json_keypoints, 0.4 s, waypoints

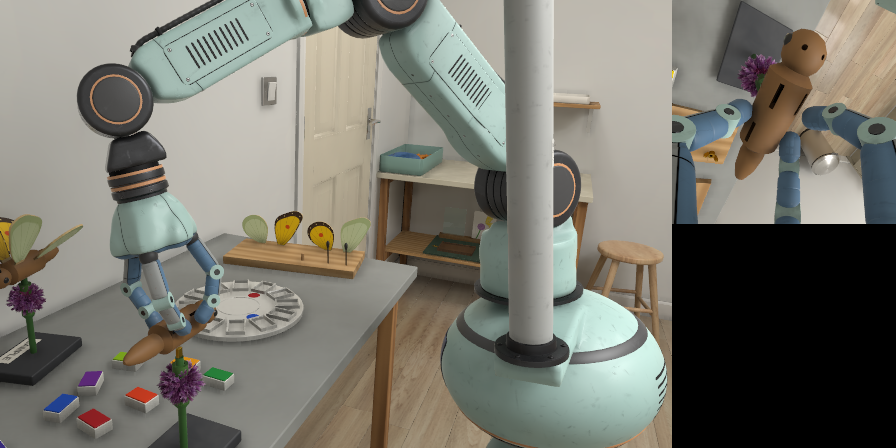R 245 468 1003, -25 -7 -97, -96 -7 26, 33, tips 0 -37 147, 22 12 145, -6 9 146. Base. Camera -196 882 1299, 48 -83 -29, -86 -51 4
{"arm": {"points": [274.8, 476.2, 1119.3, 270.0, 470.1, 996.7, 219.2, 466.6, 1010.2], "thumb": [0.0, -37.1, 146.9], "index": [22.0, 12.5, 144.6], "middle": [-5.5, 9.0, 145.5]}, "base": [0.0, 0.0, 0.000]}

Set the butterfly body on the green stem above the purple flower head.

{"arm": {"points": [275.6, 475.5, 1110.5, 263.8, 469.0, 989.7, 227.0, 466.5, 999.5], "thumb": [0.0, -30.2, 144.7], "index": [22.2, 12.3, 143.9], "middle": [-2.6, 1.3, 142.4]}}
